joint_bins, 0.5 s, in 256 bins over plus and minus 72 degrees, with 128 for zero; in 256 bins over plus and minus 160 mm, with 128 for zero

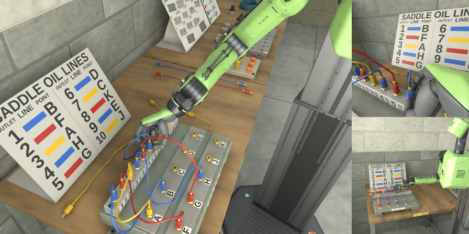R joints -14 35 104 -48 99, 470 -380 90, 53 27 -81, 44 -90 -1, 9, tips 19 30 106, 18 64 109, 6 44 63, -10 42 57. Torso joints 871. Base. Camera 864 21 706, -60 -46 -65, -63 78 3

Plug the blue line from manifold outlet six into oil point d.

125 131 130 128 131 39 128 128 128 127 129 127 128 128 134 128 127 133 128 128 128 128
